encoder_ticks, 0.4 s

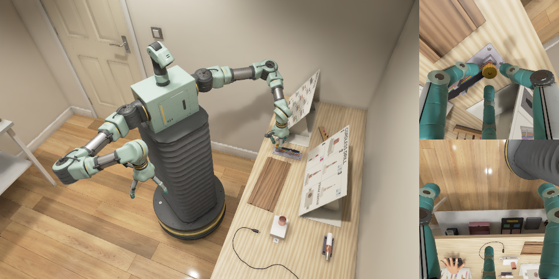R joints 100 67 -82 133 -119 124 114, 343 -301 1067, 0 0 -100, 0 100 0, 142, tips 0 -82 147, 71 41 147, -71 41 147. L joints 79 74 -97 105 -124 88 -151, 409 444 868, 0 1 -100, -92 -38 0, 36, tips 0 26 147, 22 -13 146, -22 -13 147. Torso joints 394. Base. Camera 1118 -439 2101, -58 36 -73, 59 81 -8
3181,2812,1115,3558,695,3458,3345,142,0,-82,147,71,41,147,-71,41,147,2942,2891,944,3244,638,3045,334,36,0,26,147,22,-13,146,-22,-13,147,394,0,0,2048

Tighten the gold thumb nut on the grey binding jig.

3181,2812,1115,3558,695,3457,3345,142,0,-82,147,71,41,147,-71,41,147,3011,2927,965,3319,628,3151,318,36,0,26,147,23,-13,147,-22,-13,147,394,0,0,2048
